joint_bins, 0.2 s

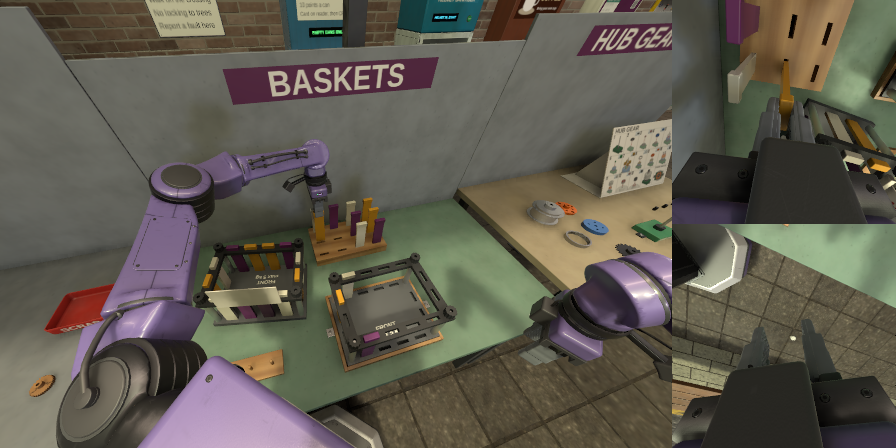R joints 143 57 42 125 84 91 131, 409 -234 1051, 0 0 -100, 97 -25 0, 38. L joints 107 43 59 67 -42 -94 -1, 612 348 993, -1 -1 -100, -74 -68 2, 13. Torso joints 791. Base. Camera 123 37 1510, 63 31 -71, 45 -90 0

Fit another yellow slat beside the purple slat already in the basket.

128 128 128 128 128 128 128 103 147 129 125 139 141 112 143 0 128 128 128 128
